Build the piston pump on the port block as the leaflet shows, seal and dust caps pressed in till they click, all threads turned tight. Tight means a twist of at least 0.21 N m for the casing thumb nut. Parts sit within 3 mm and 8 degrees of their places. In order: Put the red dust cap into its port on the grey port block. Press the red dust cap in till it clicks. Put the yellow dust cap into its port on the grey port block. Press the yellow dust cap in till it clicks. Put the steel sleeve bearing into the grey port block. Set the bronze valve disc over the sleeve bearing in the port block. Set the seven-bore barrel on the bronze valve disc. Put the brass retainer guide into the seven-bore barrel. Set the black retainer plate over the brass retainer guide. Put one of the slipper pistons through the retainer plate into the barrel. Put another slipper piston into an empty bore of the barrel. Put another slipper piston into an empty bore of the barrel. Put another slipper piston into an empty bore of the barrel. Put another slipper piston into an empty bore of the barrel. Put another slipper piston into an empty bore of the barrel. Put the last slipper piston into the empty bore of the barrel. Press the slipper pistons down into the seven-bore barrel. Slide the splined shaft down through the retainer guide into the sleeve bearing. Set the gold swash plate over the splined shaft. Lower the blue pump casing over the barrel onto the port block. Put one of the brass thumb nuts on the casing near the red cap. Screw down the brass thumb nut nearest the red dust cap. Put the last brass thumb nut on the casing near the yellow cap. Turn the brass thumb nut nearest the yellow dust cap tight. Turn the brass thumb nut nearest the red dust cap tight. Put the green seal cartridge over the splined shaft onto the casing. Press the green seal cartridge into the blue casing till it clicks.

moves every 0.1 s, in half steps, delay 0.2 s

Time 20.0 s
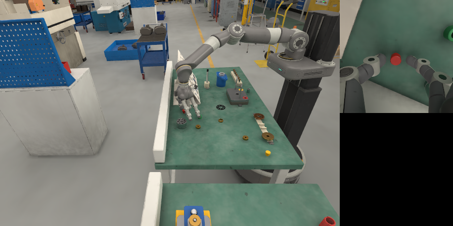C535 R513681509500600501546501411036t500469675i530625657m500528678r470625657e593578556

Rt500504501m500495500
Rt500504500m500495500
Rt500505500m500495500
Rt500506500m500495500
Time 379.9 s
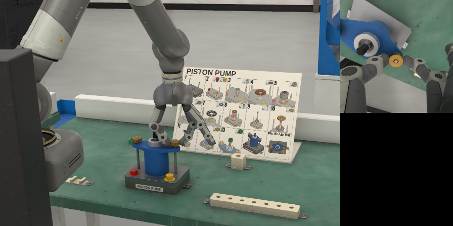C518 R497646640500600500600500494024t500475676i530599675m500522678r470604673e455506586

R499500498500610500500
R499500498499610498500m500485495r500498501e483494518
R497500499499608498500
R497500499500610500500
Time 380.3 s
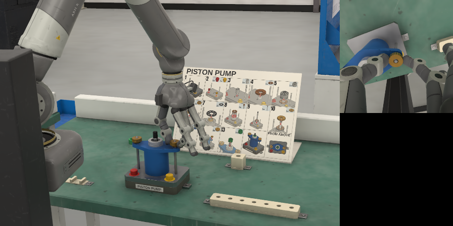C518 R497646640500600500562500421024t500474676i530595676m500522678r470602673e451505590

R497500499500610500500r500498501
R497500499500610500500
R497500499500608500500
R497500499500576500500e491498510
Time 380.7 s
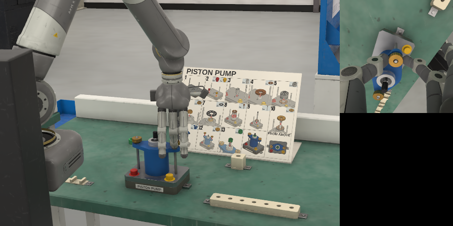C518 R497646640500600500483500402024t500474676i530595677m500522678r470601674e447504595

R498500501500532500500
hold
hold
hold
